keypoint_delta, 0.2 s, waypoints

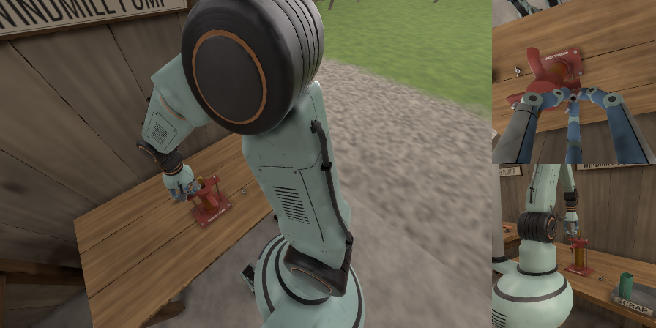R -218 549 291, 0 100 0, -100 0 9, 13, tips 0 -16 146, 12 7 145, -12 7 145. Base. Camera 796, 0 79 61, 100 0 0

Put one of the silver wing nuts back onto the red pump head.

R500504500488500501512500499t500511495i492491495m506494496 B500500500
